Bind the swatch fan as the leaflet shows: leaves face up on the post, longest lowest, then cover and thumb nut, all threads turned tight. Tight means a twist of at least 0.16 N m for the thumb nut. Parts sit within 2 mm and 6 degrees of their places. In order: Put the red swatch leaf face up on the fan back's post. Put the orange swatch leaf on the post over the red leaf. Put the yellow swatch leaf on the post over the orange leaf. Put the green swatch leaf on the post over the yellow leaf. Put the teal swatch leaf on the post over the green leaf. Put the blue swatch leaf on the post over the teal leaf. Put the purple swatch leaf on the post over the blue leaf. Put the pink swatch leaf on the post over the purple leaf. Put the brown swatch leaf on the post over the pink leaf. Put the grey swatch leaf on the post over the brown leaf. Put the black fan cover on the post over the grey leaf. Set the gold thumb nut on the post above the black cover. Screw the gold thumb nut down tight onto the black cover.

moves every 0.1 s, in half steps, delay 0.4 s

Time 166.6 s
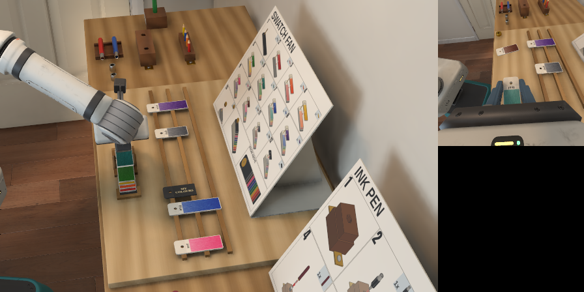C538 R445734557488569571599500517035e369660542

hold
hold
hold
R497500502
R496500505
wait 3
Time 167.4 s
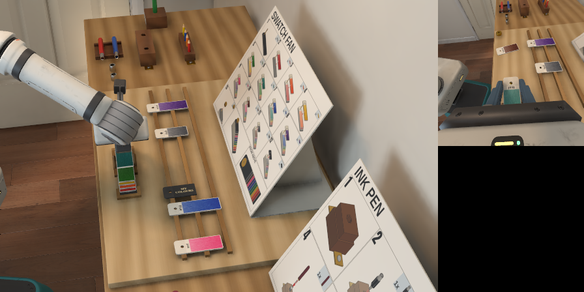C538 R445734557488569571599500517035e369660542

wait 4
R501498497
R502498496
hold
hold
hold
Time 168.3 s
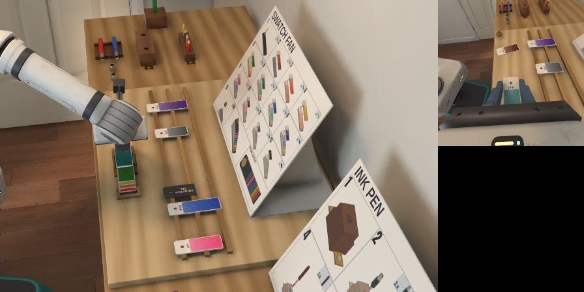C538 R444734558488569571599500517035e369660542

hold
hold
hold
hold
R499500498
R501500497500498500500
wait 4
